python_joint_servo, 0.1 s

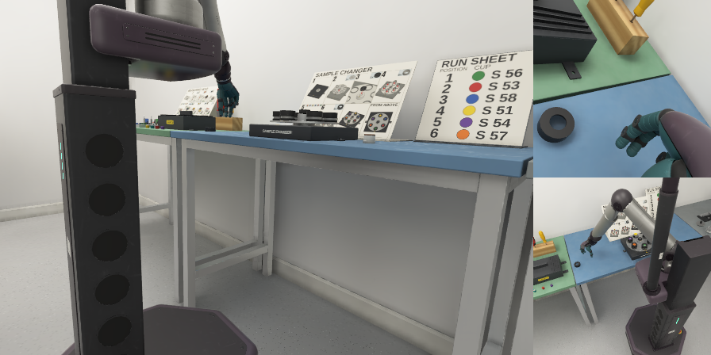R joints -55 49 -10 95 21 1 -9, 459 432 898, 0 0 -100, 79 62 0, 63, tips 15 7 124, 23 86 125, 6 86 125, -10 40 66, -21 39 59. Torso joints 739. Base. Camera -217 -698 861, 62 77 -17, 78 -62 3
arm.servo_j([-0.955, 0.854, -0.172, 1.652, 0.369, 0.010, -0.151])
arm.gripper.move(0.063)
arm.move_thumb(0.015, 0.007, 0.124)
arm.move_index(0.023, 0.086, 0.125)
arm.move_middle(0.006, 0.086, 0.125)
arm.move_ring(-0.010, 0.040, 0.066)
arm.move_little(-0.021, 0.039, 0.059)
torso.move(0.739)
base.move(0.000, 0.000, 0.000)

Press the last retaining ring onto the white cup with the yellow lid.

arm.servo_j([-1.080, 0.978, -0.244, 1.473, 0.400, 0.086, -0.100])
arm.move_thumb(0.015, 0.008, 0.124)
arm.move_ring(-0.010, 0.040, 0.065)
